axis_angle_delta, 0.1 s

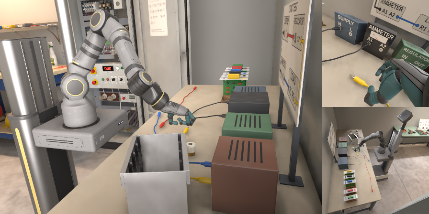R 493 -12 39, 2 38 -92, 100 -6 0, 18, tips 14 18 91, 14 60 91, 5 37 62. Base. Camera 698 -790 372, -32 90 -31, 95 32 -7

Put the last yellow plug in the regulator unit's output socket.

position: 0.0 0.0 0.0; rotation: 0.38 0.71 -0.60 0.2; gripper: 1.4; thumb: 0.0 0.2 0.0; index: 0.0 -0.3 -0.1; middle: 0.0 0.0 0.0
